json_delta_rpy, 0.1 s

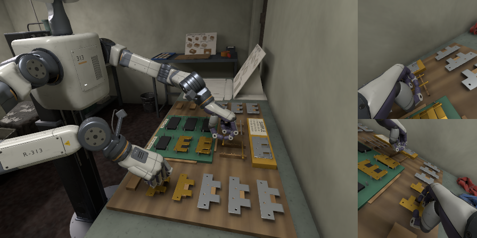R 477 -296 886, -1 25 -97, 100 5 0, 13, tips 17 27 107, 17 67 108, 6 43 74, -10 40 66, -21 39 59. L 669 -116 914, 7 -25 -97, -99 7 -9, 0, tips 18 -38 106, 19 -53 108, 6 -43 70, -9 -40 62, -21 -39 56. Base. Camera 669 -704 1296, -23 86 -45, 97 22 -6

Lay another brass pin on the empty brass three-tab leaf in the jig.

{"left": {"position": {"x": -20.1, "y": -0.1, "z": -0.1}, "rotation": {"roll": 0.0, "pitch": 0.1, "yaw": -0.2}, "ring": {"ring_x": 0.0, "ring_y": 0.0, "ring_z": -1.4}}}
